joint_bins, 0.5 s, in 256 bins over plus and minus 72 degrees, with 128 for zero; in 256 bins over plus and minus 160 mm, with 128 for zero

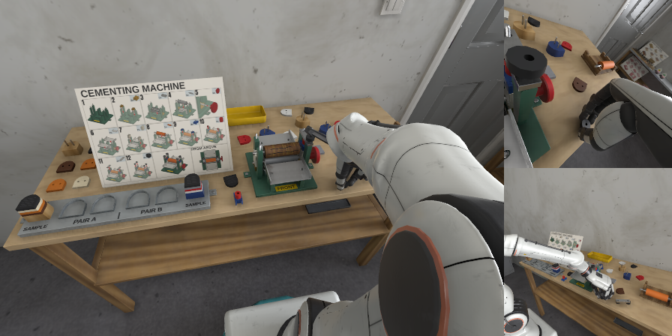R joints 23 -12 134 -49 39 55, 455 -231 22, 0 1 -100, 51 -86 -1, 14, tips 20 46 176, 34 80 177, 9 83 178, -14 61 79, -31 60 72. Torso joints 320. Base. Head -10 46. Camera 20 142 588, 69 -12 -72, -17 -99 0

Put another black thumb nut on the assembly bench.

128 128 128 128 128 129 33 124 103 136 131 139 132 128 144 135 128 128 128 128 128 128 128 128 128 128 128 128
